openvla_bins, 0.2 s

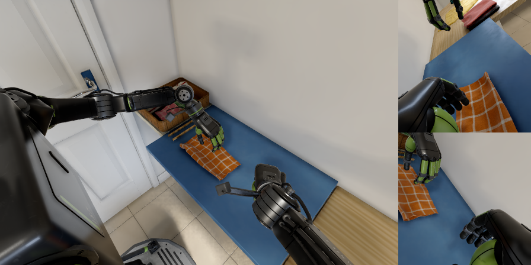R 172 162 575, 9 57 81, 28 -80 53, 42, tips 15 19 125, 21 76 126, 4 76 125, -12 76 121, -28 77 109. L 36 51 777, 8 71 70, -78 -40 49, 46, tips 15 -16 124, 21 -78 125, 4 -77 125, -13 -77 122, -27 -80 109. Base. Camera 669, -4 -69 -72

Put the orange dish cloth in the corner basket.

129 129 126 126 127 127 111 128 128 128 128 128 128 128 128 128 128 128 128 128 128 128 128 130 130 130 137 142 124 128 128 128 128 128 128 128 128 128 128 128 128 128 128 128 128 128 128
